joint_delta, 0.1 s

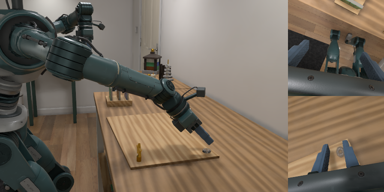R joints 77 77 -99 96 -138 39 64, 542 -500 56, 66 -22 -71, -32 -95 0, 29. L joints 102 51 -76 131 -68 102 -97, 309 170 250, 0 0 -100, 0 -100 0, 110. Torso joints 412. Base. Camera 54 -1136 387, 38 89 -25, 92 -39 2

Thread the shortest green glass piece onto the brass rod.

R492497499492494491506500
